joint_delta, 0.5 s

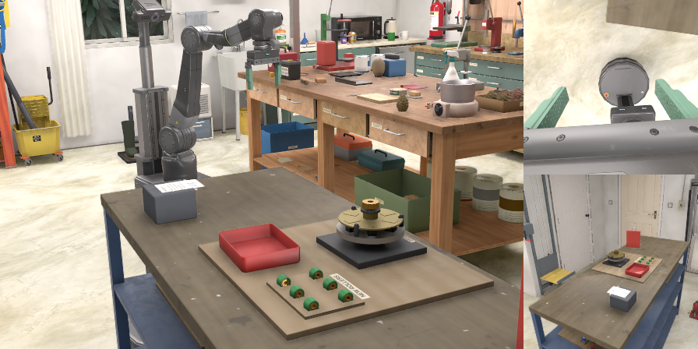R joints -17 26 44 0 109 17, 559 88 1367, 0 1 -100, 0 -100 -1, 110. Torso joints 527. Base. Camera 2463 -1314 1705, -78 56 -27, 59 80 -3

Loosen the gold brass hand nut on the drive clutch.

B533583430
